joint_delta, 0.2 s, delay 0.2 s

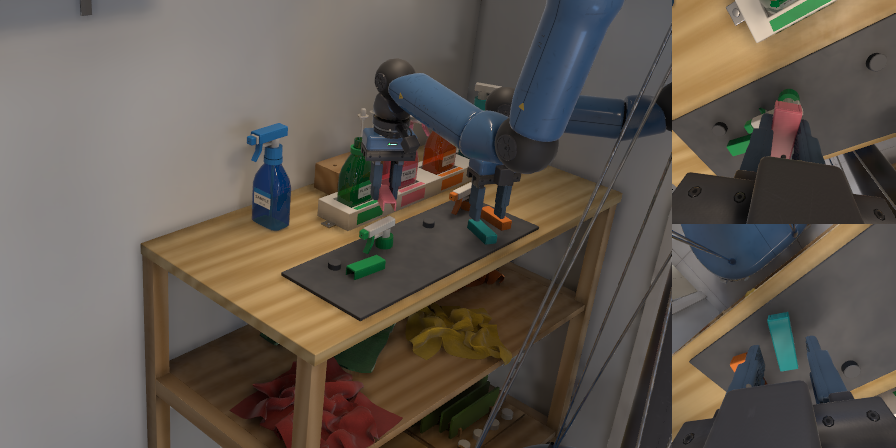R joints -34 -6 95 0 -89 -120, 341 -37 67, 0 0 -100, 43 90 0, 46. L joints -10 5 93 0 -98 -27, 459 152 122, -1 0 -100, -59 -81 0, 25. Torso joints 832. Base. Camera -515 1377 828, 59 -67 -45, -72 -69 7

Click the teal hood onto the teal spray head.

R503505455501540499500 L500500500500500500490 B500500500
